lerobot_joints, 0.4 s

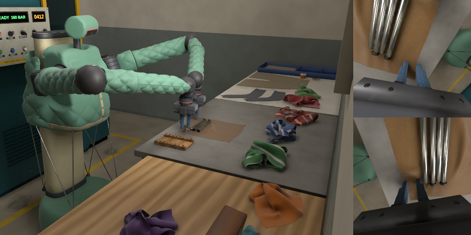R joints 104 24 -105 103 -80 79 158, 731 36 813, 0 0 -100, 99 14 0, 21. L joints 115 46 -119 115 101 -73 -14, 697 194 813, 0 0 -100, -98 -21 0, 21. Torso joints 458. Base. Camera 1479 -1346 1393, -47 82 -32, 86 51 2
{"right_j1.pos": 103.7, "right_j2.pos": 24.3, "right_j3.pos": -104.7, "right_j4.pos": 102.7, "right_j5.pos": -79.9, "right_j6.pos": 78.5, "right_j7.pos": 157.6, "right_grip.pos": 19, "left_j1.pos": 115.1, "left_j2.pos": 45.8, "left_j3.pos": -118.9, "left_j4.pos": 115.3, "left_j5.pos": 101.3, "left_j6.pos": -73.2, "left_j7.pos": -14.2, "left_grip.pos": 19, "t1.pos": 457.8, "forward.pos": 0.0, "left.pos": 0.0, "turn_left.pos": 0.0}

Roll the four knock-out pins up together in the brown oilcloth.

{"right_j1.pos": 103.7, "right_j2.pos": 24.3, "right_j3.pos": -104.8, "right_j4.pos": 102.6, "right_j5.pos": -80.0, "right_j6.pos": 78.5, "right_j7.pos": 157.5, "right_grip.pos": 16, "left_j1.pos": 115.0, "left_j2.pos": 45.9, "left_j3.pos": -119.0, "left_j4.pos": 115.3, "left_j5.pos": 101.2, "left_j6.pos": -73.1, "left_j7.pos": -14.2, "left_grip.pos": 17, "t1.pos": 457.2, "forward.pos": 0.0, "left.pos": 0.0, "turn_left.pos": 0.0}
